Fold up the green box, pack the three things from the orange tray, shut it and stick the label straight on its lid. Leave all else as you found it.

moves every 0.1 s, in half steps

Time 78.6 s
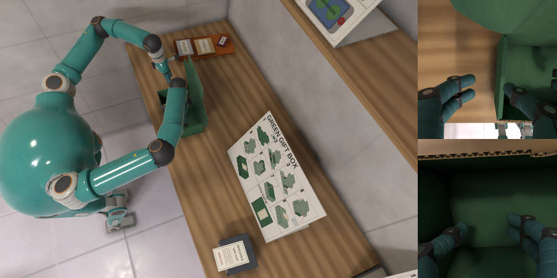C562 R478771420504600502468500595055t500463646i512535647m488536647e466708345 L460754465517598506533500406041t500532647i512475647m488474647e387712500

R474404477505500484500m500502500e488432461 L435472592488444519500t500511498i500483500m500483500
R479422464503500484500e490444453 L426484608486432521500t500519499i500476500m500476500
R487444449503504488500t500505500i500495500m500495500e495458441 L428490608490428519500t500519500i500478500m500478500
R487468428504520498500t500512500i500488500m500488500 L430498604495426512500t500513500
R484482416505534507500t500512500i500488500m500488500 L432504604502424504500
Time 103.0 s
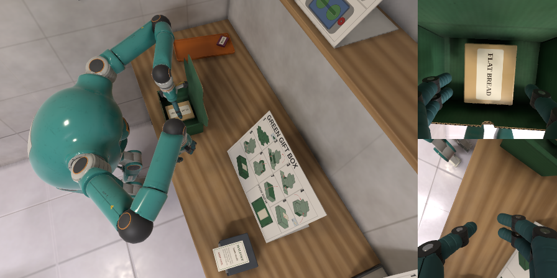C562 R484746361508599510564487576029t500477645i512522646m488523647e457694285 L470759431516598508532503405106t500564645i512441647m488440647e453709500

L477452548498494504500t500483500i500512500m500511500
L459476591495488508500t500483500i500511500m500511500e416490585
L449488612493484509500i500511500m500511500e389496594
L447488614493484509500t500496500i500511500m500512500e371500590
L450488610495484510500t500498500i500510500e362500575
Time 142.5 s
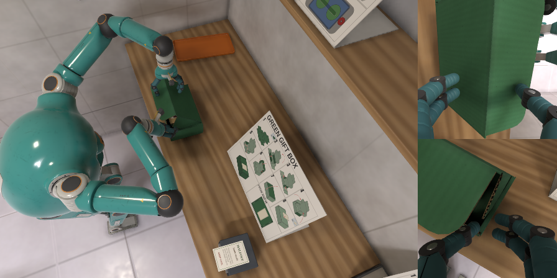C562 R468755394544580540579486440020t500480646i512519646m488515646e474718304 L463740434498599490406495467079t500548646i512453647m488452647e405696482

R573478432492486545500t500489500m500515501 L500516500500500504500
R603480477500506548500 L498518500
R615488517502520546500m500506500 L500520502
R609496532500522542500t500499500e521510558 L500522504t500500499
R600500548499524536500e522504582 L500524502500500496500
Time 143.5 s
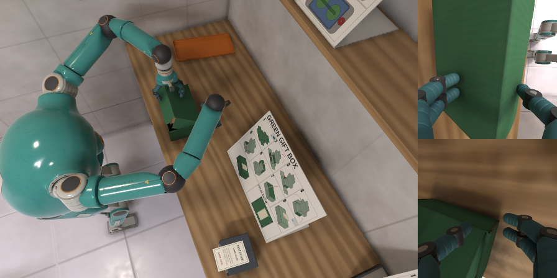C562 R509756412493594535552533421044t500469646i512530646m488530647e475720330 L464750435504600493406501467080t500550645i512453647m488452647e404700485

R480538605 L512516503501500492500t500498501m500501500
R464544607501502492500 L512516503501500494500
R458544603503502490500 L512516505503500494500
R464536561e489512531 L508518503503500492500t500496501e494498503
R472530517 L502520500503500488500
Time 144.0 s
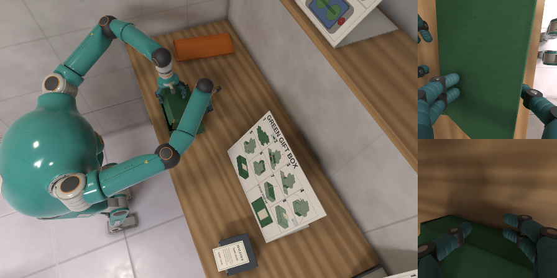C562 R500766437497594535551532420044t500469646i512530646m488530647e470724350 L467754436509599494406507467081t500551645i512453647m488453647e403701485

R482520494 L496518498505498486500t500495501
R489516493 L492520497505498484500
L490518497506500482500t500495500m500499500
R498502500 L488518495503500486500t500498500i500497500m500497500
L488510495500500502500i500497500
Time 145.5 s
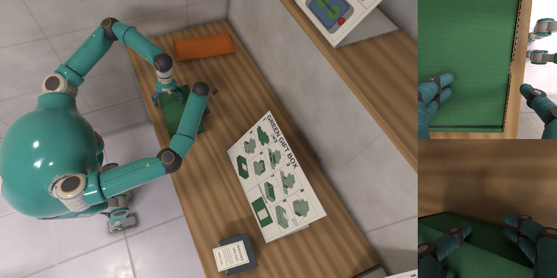C562 R497769436498593536551532420044t500469646i512530646m488530647e472726347 L461761434498600490406495467095t500555646i512445646m488441646e404704486

Lm500512502
hold
Lm500513502
R502498500 L496510498497502506500t500503500i500498501m500511502
R510484499500502500500 L494498495498504504500
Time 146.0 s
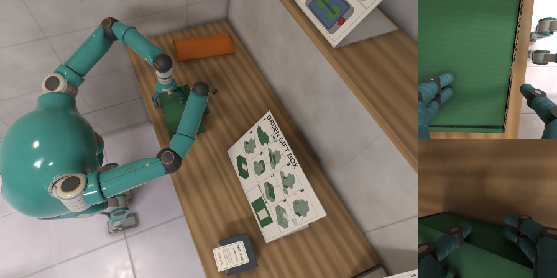C562 R498769436498593536550532420044t500469646i512530646m488530647e472726347 L461761434499600491406496467095t500556646i512445646m488442646e404704486

R518462498500504500500 L493482493498504500500i500498500e494484497
R514430499 L496452496
R504406496498500498500t500503500i500497500m500496500 L500428502500500500500t500496499i500502499m500502499
R487424465493486489500t500510500i500489500m500489500 L505446531498500498500t500488500i500511500m500507499
R471460425488470479500t500506499i500496500m500495499e521474424 L512476565497500494500t500488500i500512500m500509499
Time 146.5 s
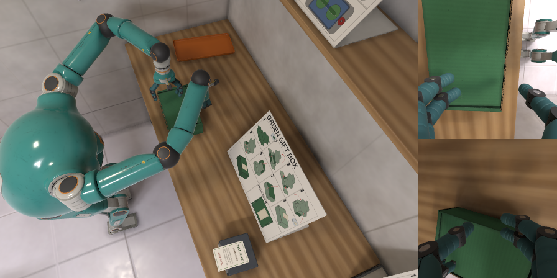C562 R498751430501595533557526422033t500474646i512525646m488524647e470717347 L461749438501599490405498468082t500551646i512449646m488455647e402699486

R461476402486460473500t500503500i500497500m500496500e524480394 L516490586497500494500t500490500i500513500m500511499
R456478395485458472500t500502500i500499500m500498500e516478395 L518490590497500494500t500493500i500512500m500512500
R454478393483458472500t500511497i500491498m500491498e507476402 L515490594495498491500t500495500i500512500m500512500
R454480389481456470500t500504500i500496500m500497500 L511492595495498491500t500494500i500512500m500512500
R456478391481456470500t500506498i500495499m500494499 L492488590t500491500i500512500m500512500
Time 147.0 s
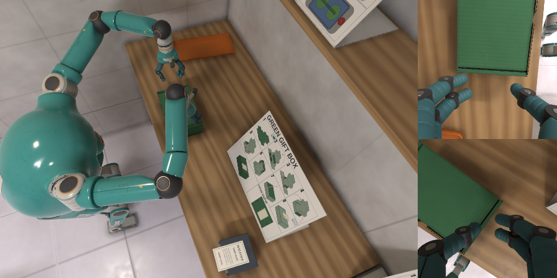C562 R487744402518596523586496449019t500482644i512519646m488518646e474710320 L465746463509599485406504467054t500540646i512466646m488472647e391702494

R458480392481456472500t500497502i500502501m500502501 L468486581498500500500t500488500i500512500m500511500
R474484389483458470500i500500501 L449482574498502504500t500488500i500512500m500505500
R502492390485460468500m500502501 L438482564497502506500t500488500i500510500m500505500
R536504397487468471500e468500395 L454488542t500488500i500505500
R563512407491476471500 L480496516500500504500t500494500i500504500m500502500e486494503
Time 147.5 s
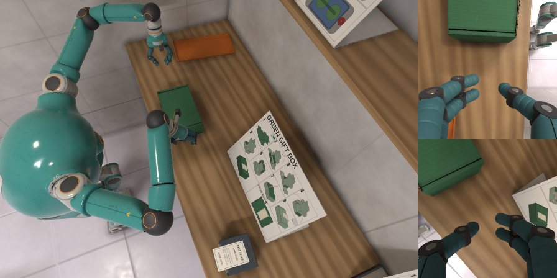C562 R489741373538590520592464484022t500480646i512519647m488519647e469708292 L452742479507598483405501468025t500523646i512480647m488482647e378704501

R574516413492478473500 Lt500497500i500501500
R577518411492480473500 Lt500495498i500505499m500504499
R569516408494480473500 Lt500498500i500501500m500501500
R563516405495480471500 Lt500498500m500499500
R555518401495478469500 Lm500498500
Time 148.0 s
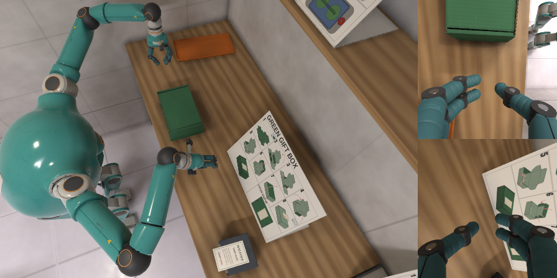C562 R509746347557579525581441504022t500480646i512519647m488519647e454712266 L452742479505598483405500468019t500519645i512483646m488483647e378703500

R552520396495478469500
R550518398495478469500
R554518397493478469500
R559516401495478469500
R563516405495478469500
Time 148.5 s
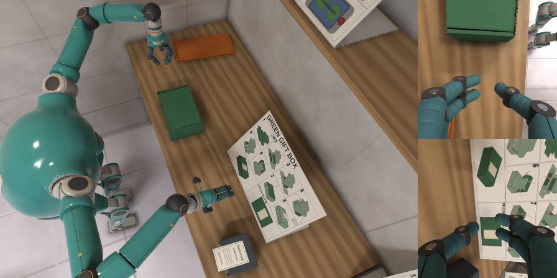C562 R525751320571562535558421522022t500480646i512519647m488519647e430707249 L452742479505598483405500468020t500519646i512483646m488482646e378703500

R546512434496484480500
R519504474499494492500
hold
R500500502
hold
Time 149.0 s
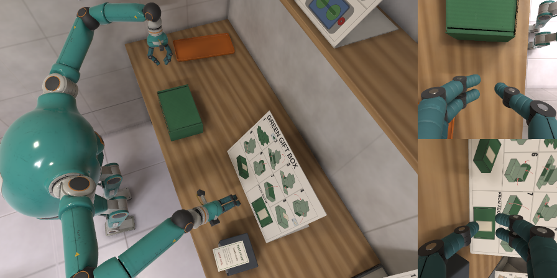C562 R529752314573558538551418526022t500480646i512519647m488519647e427706248 L452742479505598483405500468020t500519646i512483646m488482646e378703500

B497498493
B489493477
B479488459
B473484447
B471483445
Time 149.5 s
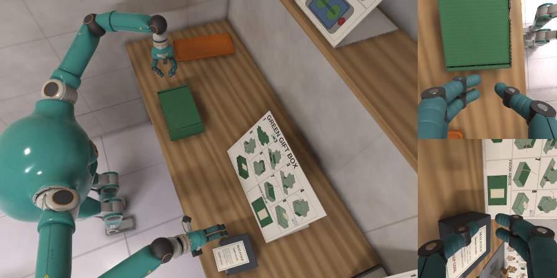C562 R514752283577558528554418519022t500480646i512519647m488519647e408706234 L459742457503598483402500481020t500519646i512483646m488482646e387703490

B474485451
B483490466
B493496484
hold
hold
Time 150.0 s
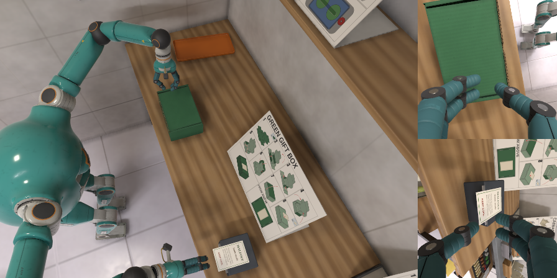C562 R502752264579558521556418514022t500480646i512519647m488519647e387706222 L462742442502598483401500489020t500519646i512483646m488482646e394703479

hold
hold
hold
hold
hold
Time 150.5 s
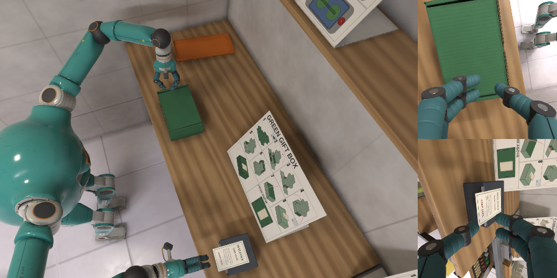C562 R502752264579558521556418514022t500480646i512519647m488519647e388706222 L462742442502598483401500489020t500519646i512483646m488482646e394703479

hold
R510530503
R521558508
R537564512
R547550512
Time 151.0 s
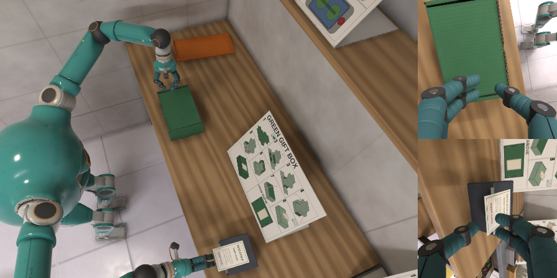C562 R508763266579558521556418514022t500480646i512519647m488519647e394710222 L462742442502598483401500489020t500519646i512483646m488482646e394703479

R543532510
R533512509
R524502506
R518500506
hold
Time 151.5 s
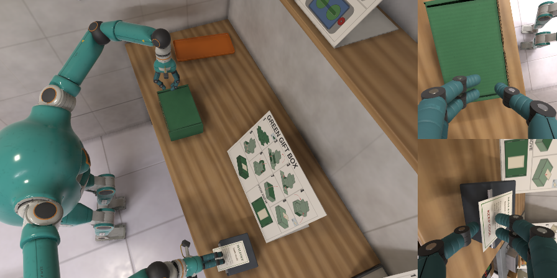C562 R515766268579558521556418514022t500480646i512519647m488519647e403715224 L462742442502598483401500489020t500519646i512483646m488482646e394703479

R502500500500498498500
hold
R500500500500500500500t500505500i500496500m500495500
Rt500506500i500495500
Rt500506500i500495500m500494500
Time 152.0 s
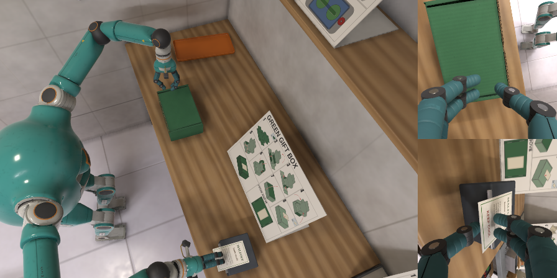C562 R515766268579557522555418515014t500484646i512516647m488515647e403715224 L462742442502598483401500489020t500519646i512483646m488482646e394703479

Rt500506500i500495500m500494500
Rt500506500i500495500m500494500
Rt500506500i500495500m500494500
Rt500506500i500494500m500494500
Rt500505500i500494500m500497500
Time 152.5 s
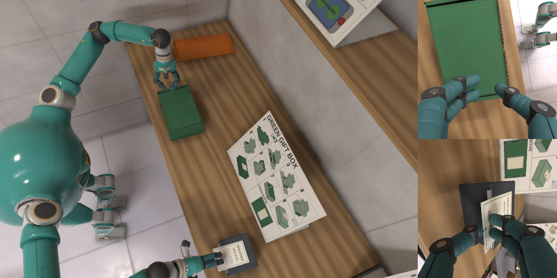C562 R515765268579557522555418515001t500491646i512509647m488509648e403715224 L462742442502598483401500489020t500519646i512483646m488482646e394703479

Rt500502499i500497499m500498499
Rt500505497i500497498m500495497
Rt500509495i500494496m500491496
Rt500512494i500492496m500490495
R498500500m500490496
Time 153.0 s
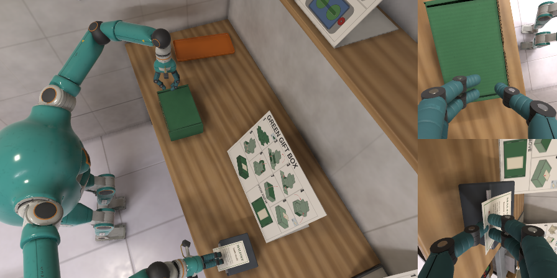C562 R515765268579557522555418515000t500493645i512508646m488508647e403715224 L462742442502598483401500489020t500519646i512483646m488482646e394703479

R492500497t500510495
R484498495i500492497
R469494491
R457488488
R453482488t500508496
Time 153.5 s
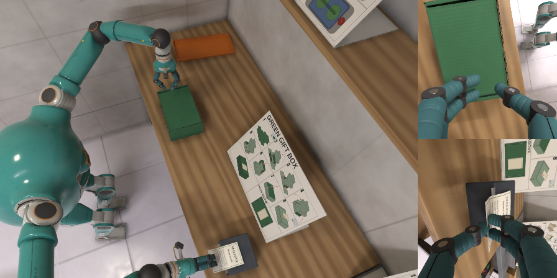C562 R508763266579557521555418515000t500495644i512508646m488508647e398712223 L462742442502598483401500489020t500519646i512483646m488482646e394703479

R455476490
R463458492
R471438493t500507497i500491496
R480418496
R490414499
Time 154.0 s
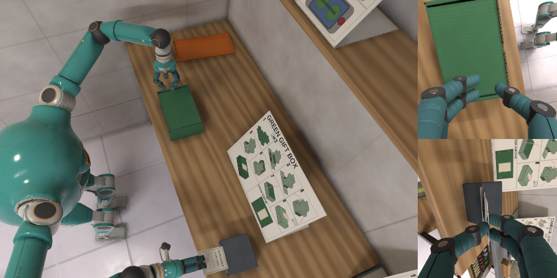C562 R500747264579557521555418515000t500495644i512508646m488507647e386705222 L462742442502598483401500489020t500519646i512483646m488482646e394703479

R498444500
hold
hold
hold
R501478536 L506498527498492500500
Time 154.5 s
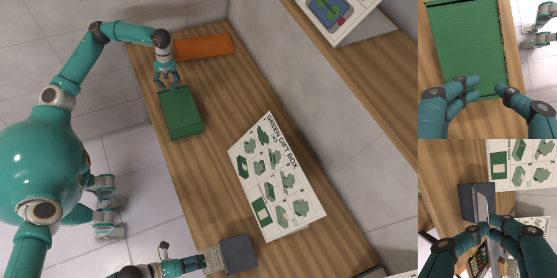C562 R500742265579557521556418515000t500495644i512508646m488507647e385704222 L462742442502598483401500489020t500519646i512483646m488482646e394703479

R501460574 L511496555498484500500t500495498i500503499m500503499
R502472603498498500500 L514498568498482500500t500498500i500501500m500502500
R503492615 L514498564498482500500t500495498i500504499m500504499
R503500619 L514498562498480498500t500491497i500508498m500507498
R501500617e596534529 L513496557498482498500t500499500i500501500m500501500
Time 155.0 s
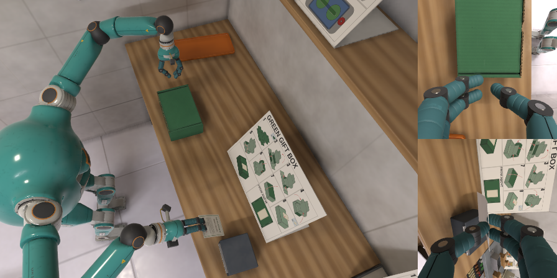C562 R500737294579558522555418516000t500495644i512508646m488507647e403711225 L466741460506598481404500471007t500511643i512488645m488487645e392704481

R495498618e595524539 L506498539498490500500t500504502i500498501m500498501
R487498619500498500500 L503500514500496500500
R481502617
R477502616
R477500616
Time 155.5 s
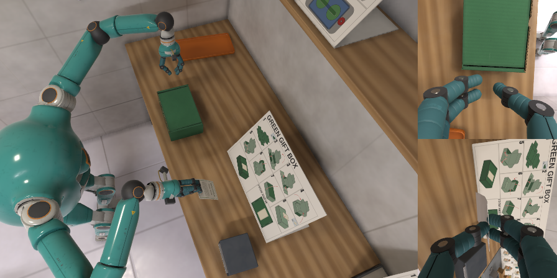C562 R496737327579558523555418516000t500495644i512508646m488507647e429718240 L466741463507598481405500468015t500517646i512485646m488484646e391705481

R475500618500498500500e582508592
R473500616e571498599
R471502616e563496604
R465502613500498500500e554498613
R459500613e542494614 Le498498500
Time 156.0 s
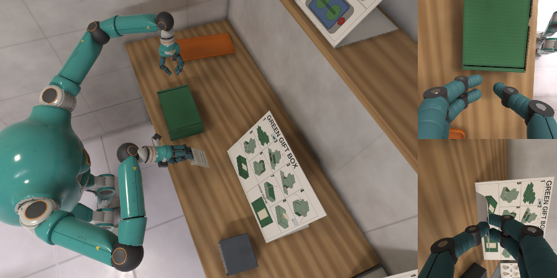C562 R487737359578558524555418517000t500495644i512508646m488507647e447718269 L466741463506598481405500468015t500517646i512485646m488484646e392705481

R458502611e533494616
R458498611t500506498m500491496e521488616 Le498494500
R458502611500498500500e511488618
R461498613
R467504613500498500500 L498504500
